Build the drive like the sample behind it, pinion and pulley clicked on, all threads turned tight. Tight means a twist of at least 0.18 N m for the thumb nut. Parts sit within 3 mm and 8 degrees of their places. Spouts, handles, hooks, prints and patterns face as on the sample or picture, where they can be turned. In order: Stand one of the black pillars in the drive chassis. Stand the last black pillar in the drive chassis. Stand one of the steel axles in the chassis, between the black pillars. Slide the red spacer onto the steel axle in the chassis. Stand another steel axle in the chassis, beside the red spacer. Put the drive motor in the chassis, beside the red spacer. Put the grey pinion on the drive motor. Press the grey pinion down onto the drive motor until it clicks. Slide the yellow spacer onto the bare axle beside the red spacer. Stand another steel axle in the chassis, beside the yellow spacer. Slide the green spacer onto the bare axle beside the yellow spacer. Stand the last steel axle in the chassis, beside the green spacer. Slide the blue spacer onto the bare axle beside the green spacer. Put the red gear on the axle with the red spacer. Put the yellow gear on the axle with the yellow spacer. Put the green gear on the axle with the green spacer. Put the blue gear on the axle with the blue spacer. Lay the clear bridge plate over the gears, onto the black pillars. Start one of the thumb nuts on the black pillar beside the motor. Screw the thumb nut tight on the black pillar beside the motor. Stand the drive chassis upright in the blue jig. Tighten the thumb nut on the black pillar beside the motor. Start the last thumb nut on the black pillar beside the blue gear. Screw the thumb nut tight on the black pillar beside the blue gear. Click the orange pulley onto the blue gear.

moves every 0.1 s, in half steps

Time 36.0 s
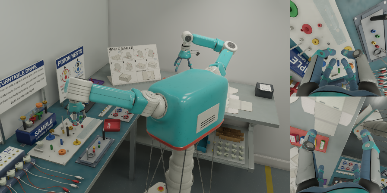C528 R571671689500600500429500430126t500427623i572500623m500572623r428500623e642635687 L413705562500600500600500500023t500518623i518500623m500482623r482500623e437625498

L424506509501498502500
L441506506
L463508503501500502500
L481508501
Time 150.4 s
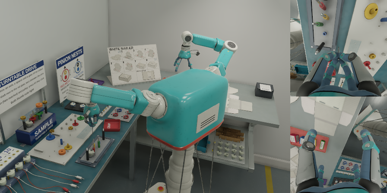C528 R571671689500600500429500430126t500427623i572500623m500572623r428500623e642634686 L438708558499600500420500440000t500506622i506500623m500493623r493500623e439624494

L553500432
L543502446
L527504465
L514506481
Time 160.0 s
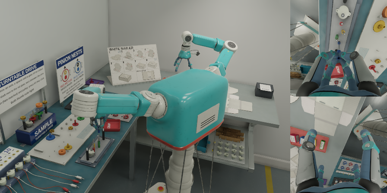C528 R571671689500600500429500430126t500427623i572500623m500572623r428500623e642634686 L447704548501600501420501440006t500510622i509500622m500491623r490500622e447629478

L499514496
L501516497
L502520499
L502532499
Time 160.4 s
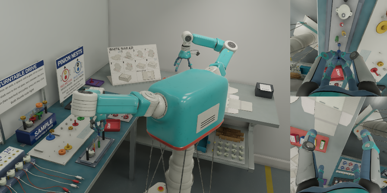C528 R571671689500600500429500430126t500427623i572500623m500572623r428500623e642634686 L447708547501600500420501440006t500510622i509500622m500491623r490500622e446630478

L501544497e488498518
L501544497
L499534498
L501524497
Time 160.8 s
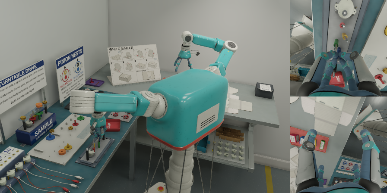C528 R571671689500600500429500430126t500427623i572500623m500572623r428500623e642634686 L446717547501600500420501440006t500510622i509500622m500491623r490500622e443630482

L502514499t500491495i487501492m500514491r513501492
L502506499t500497499i495500498m500505498r505500498
Lt500501500i501500500m500499500r499500500
Lt500502500i502500500m500498500r498500500
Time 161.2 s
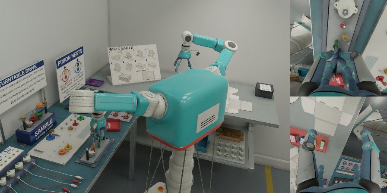C528 R571671689500600500429500430126t500427623i572500623m500572623r428500623e642634686 L446719547501600501420501440009t500511623i511500623m500489623r489500623e442630483

Lt500503500i503500500m500497500r497500500
Lt500504500i504500500m500496500r496500500
Lt500505500i506500500m500494500r495500500
hold
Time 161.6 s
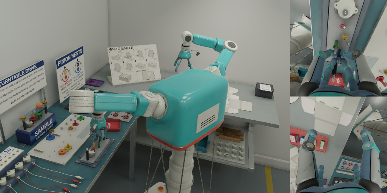C528 R571671689500600500429500430126t500427623i572500623m500572623r428500623e642634686 L446719547501600501420501440018t500516623i515500623m500485623r484500623e442630483

hold
hold
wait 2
L500486500
L500472500
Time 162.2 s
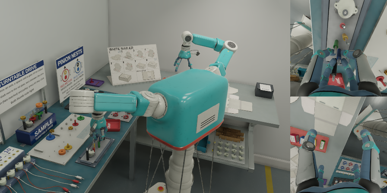C528 R571671689500600500429500430126t500427623i572500623m500572623r428500623e642634686 L446718547501600501420501440021t500517623i517500623m500482623r483500623e443630483

L497448502500498500500
L490434510
L468448534500494500500
L446474559500492500500
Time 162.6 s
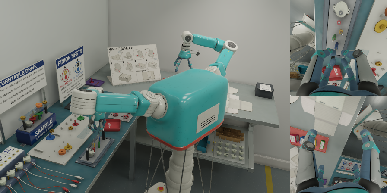C528 R572671689500600500429500430126t500427623i572500623m500572623r428500623e642634686 L443707550501600501422501438021t500517623i517500623m500482623r483500623e444629482

L433496573498490501500e461480585
L430508575498490501500e464482588
L431510572501490502500e470490586
L431512572501490502500
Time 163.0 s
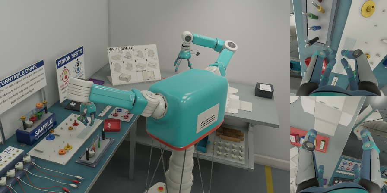C528 R571671689500600500429500430126t500427623i572500623m500572623r428500623e642634686 L429708566501600500426501433021t500517623i517500623m500482623r483500623e436625500

L431512572501488502500
L432512574501488502500
L434512570501490502500
L438510565499492503500
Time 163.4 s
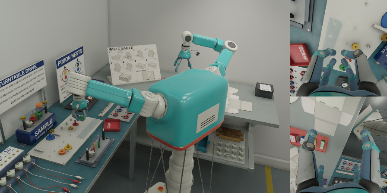C528 R571671689500600500429500430126t500427623i572500623m500572623r428500623e642634686 L414711582501600501432501427021t500517623i517500623m500482623r483500623e432628518

L447510554499492503500
L459510543
L475510524500498500500
L489508512500498500500
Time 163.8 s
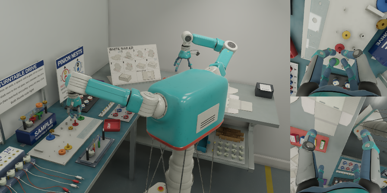C528 R571671689500600500429500430126t500427623i572500623m500572623r428500623e642634686 L406714592501600500435501424021t500517623i517500623m500482623r483500623e430633529

L496504505
hold
hold
hold
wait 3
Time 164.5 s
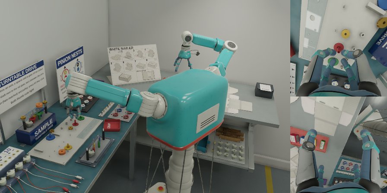C528 R571671689500600500429500430126t500427623i572500623m500572623r428500623e642634686 L405715593501600500435501424021t500517623i517500623m500482623r483500623e430634530

L499506498
L499514498
L502522499
L502526499t500497500i497500500m500504500r503500500
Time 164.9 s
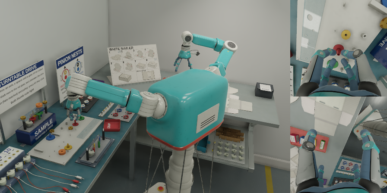C528 R571671689500600500429500430126t500427623i572500623m500572623r428500623e642634686 L405719593501600500435501424021t500517623i517500623m500482623r483500623e430635531

L502522499t500496500i496500500m500505500r504500500
L500514500i496500500e500504507
L500506500t500496500i495500500m500505500r504500500e502498506
Lt500496500i495500500m500505500r504500500
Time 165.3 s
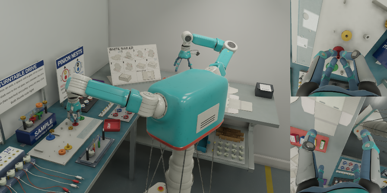C528 R571671689500600500429500430126t500427623i572500623m500572623r428500623e642634686 L405722593501600500435501424011t500512623i513500623m500488623r487500623e430636532

Li495500500m500505500r504500500
Lt500496500i495500500m500505500r505500500
Lt500496500i495500500m500506499r505500500
Lt500501500i499500500m500501499r503500500
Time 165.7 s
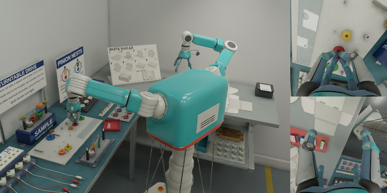C528 R571671689500600500429500430126t500427623i572500623m500572623r428500623e642634686 L405722593501600500435501424006t500510624i509500624m500491624r490500624e430636532

L502496499t500495497i490500494m500510494r509500495
L501486497t500488492i482500487m500519487r517500488
L504474492t500483489i476500482m500524483r523500483
L520464472i477500484m500523484
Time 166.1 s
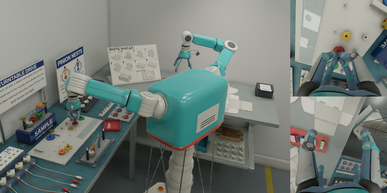C528 R571671689500600500429500430126t500427623i572500623m500572623r428500623e642634686 L406719592501600500435500424003t500509622i508500622m500492622r492500622e430635531

L534460447500498500500i478500485
L545462428t500485491
L553466418500498500500
L558470414502498499500
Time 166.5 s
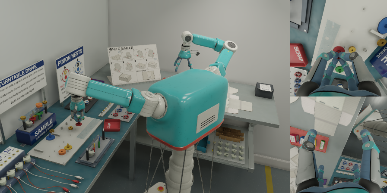C528 R571671689500600500429500430126t500427623i572500623m500572623r428500623e642634686 L415711576500600500436500423003t500508622i508500622m500492622r492500622e432628515

L556470413
L556470413499498498500
L555472414499496498500
L555472414
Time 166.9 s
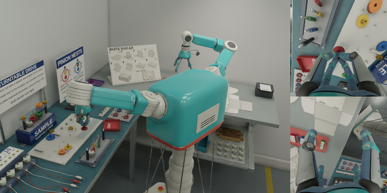C528 R571671689500600500429500430126t500427623i572500623m500572623r428500623e642634686 L426706557500600501438501422003t500508622i508500622m500492622r492500622e439626493

L555472414500498500500
L554470417
L552474420
L546480432499498498500
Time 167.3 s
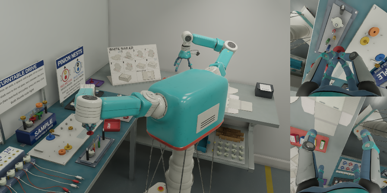C528 R571671689500600500429500430126t500427623i572500623m500572623r428500623e642634686 L437700540500600501439500421003t500508622i508500622m500492622r492500622e451632471

L534486447e546534447
L521494466e529528468
L510502483e514512485
L506504491
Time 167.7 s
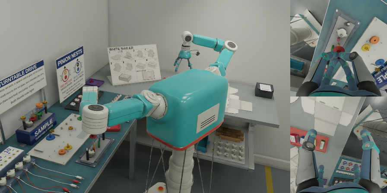C528 R571671689500600500429500430126t500427623i572500623m500572623r428500623e642634686 L441700533500600500439500421003t500508622i508500622m500492622r492500622e458637463

L502500496
Lt500485490m500522485
hold
hold
L502498499
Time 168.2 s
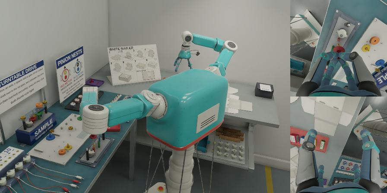C528 R571671689500600500429500430126t500427623i572500623m500572623r428500623e642634686 L442700533500600500439500421003t500508622i508500622m500492622r492500622e459637463

hold
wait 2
L502506492501500502500
L504514485
L505518482503500501500
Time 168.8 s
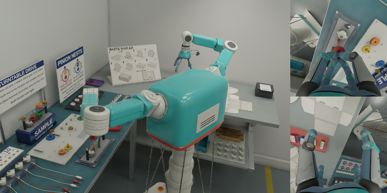C528 R571671689500600500429500430126t500427623i572500623m500572623r428500623e642634686 L442702531499600501439500421003t500508622i508500622m500492622r492500622e460638461

L504516485
L502514492
L501514494
L501522497
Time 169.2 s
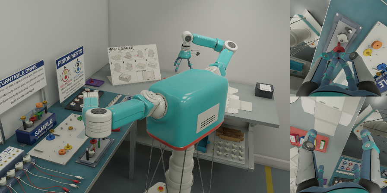C528 R571671689500600500429500430126t500427623i572500623m500572623r428500623e642634686 L442706529499600502439501421003t500508622i508500622m500492622r492500622e462639460

L502530499
L501532502
L500530500
L500524500
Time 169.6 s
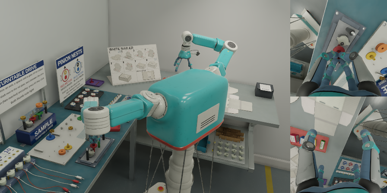C528 R571671689500600500429500430126t500427623i572500623m500572623r428500623e642634686 L442713529500600502439501421003t500508622i508500622m500492622r492500622e460637461

L502516499t500488493i483501489m500517490r517501489
Lt500496498i494500497m500506497r506500497
Lt500501500i501500500m500499500r499500500
Lt500502500i502500500m500498500r498500500
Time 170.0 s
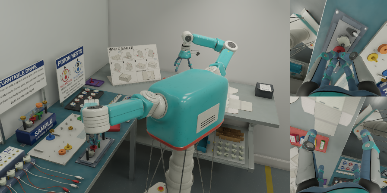C528 R572671689500600500429500430126t500427623i572500623m500572623r428500623e642634686 L442715530499600502439501421005t500509622i509500623m500491623r490500623e460637462

Lt500504500i503500500m500497500r497500500
Lt500504500i504500500m500497499r496500500
Lt500505500i506500500m500494499r495500500
Lt500503501m500495500
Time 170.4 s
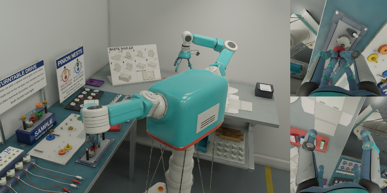C528 R571671689500600500429500430126t500427623i572500623m500572623r428500623e642634686 L442715529500600502439501421013t500513622i513500623m500488622r487500623e460637462

Lt500502501
Lt500501501
Lt500501500
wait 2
L500488500
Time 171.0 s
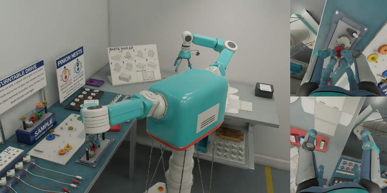C528 R571671689500600500429500430126t500427623i572500623m500572623r428500623e642634686 L442715529500600502439501421019t500516623i516500623m500484623r484500623e460637462

L500474500
L496454501500502500500
L485444503500504500500
L455464509500508500500
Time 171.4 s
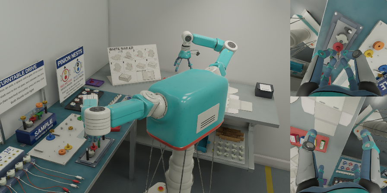C528 R571671689500600500429500430126t500427623i572500623m500572623r428500623e642634686 L441707530499600502438501421019t500516623i516500623m500484623r484500623e461637461

L424494516500512500500
L409516519497514499500
L410526518497514499500
L416528516498514501500
